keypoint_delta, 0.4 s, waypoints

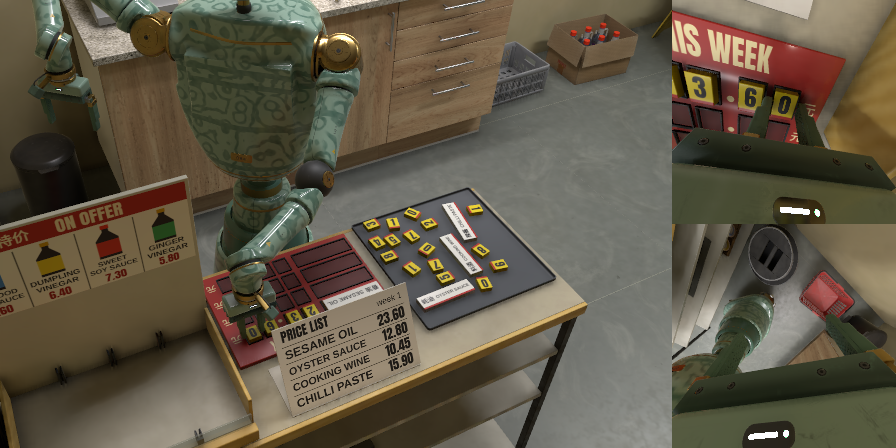R -627 1040 1480, 0 100 0, -97 0 22, 110. L -160 1304 1044, 1 100 0, -89 1 -46, 34. Base. Camera 2140, 2 68 73, 100 -3 0

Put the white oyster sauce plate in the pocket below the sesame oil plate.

R500500500 L501500500490500496508500505 B500500500
